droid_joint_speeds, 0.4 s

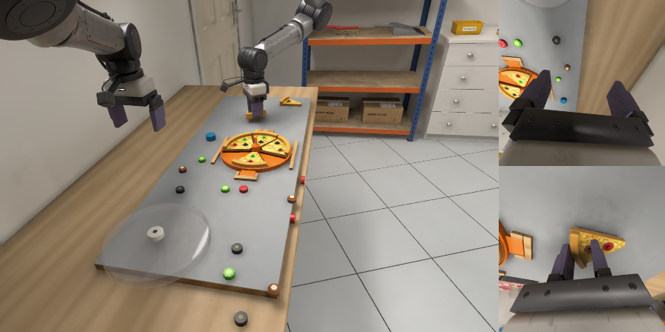R joints 1 41 -59 115 21 -79 27, 219 -191 55, 0 0 -100, 57 -82 0, 30. L joints 64 52 -103 118 58 -69 -18, 375 230 198, 0 0 -100, 100 -3 0, 94. Torso joints 581. Base. Camera -70 800 495, 26 -80 -54, -96 -27 -6

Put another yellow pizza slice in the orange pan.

[-0.15, -0.58, 0.22, 0.08, -0.31, -0.56, 0.99, 0.81, 0.00, 0.00, 0.00, 0.00, 0.00, 0.00, 0.00, 0.00, 0.000, 0.000, 0.000, 0.000]
